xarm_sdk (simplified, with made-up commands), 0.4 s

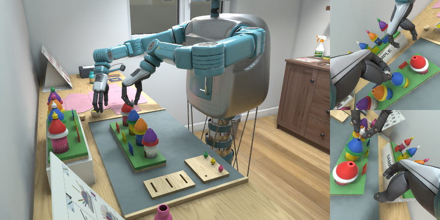R 589 -40 125, 0 -1 -100, 50 86 -1, 60, tips 15 9 124, 21 84 126, 4 84 125. L 490 84 170, 1 0 -100, -100 0 -1, 6, tips 15 -37 125, 22 -59 126, 4 -56 126. Base. Camera 753 1012 520, -37 -85 -37, -92 40 -1
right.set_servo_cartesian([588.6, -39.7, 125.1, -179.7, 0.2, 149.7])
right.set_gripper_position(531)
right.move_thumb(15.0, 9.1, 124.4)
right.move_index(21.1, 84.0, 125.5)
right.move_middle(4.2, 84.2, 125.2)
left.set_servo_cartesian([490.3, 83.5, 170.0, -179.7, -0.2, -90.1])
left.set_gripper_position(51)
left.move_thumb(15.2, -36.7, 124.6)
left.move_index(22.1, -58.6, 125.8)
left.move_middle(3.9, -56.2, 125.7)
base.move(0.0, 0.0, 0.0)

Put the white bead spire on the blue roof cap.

right.set_servo_cartesian([588.5, -39.8, 125.1, -179.7, 0.1, 149.7])
right.set_gripper_position(532)
right.move_thumb(15.1, 9.2, 124.5)
right.move_index(21.0, 84.2, 125.5)
right.move_middle(4.2, 84.4, 125.2)
left.set_servo_cartesian([489.4, 84.3, 163.0, -177.4, 1.6, -90.0])
left.set_gripper_position(0)
left.move_thumb(16.3, -50.0, 120.2)
left.move_index(20.9, -49.3, 122.0)
left.move_middle(4.3, -51.8, 123.8)
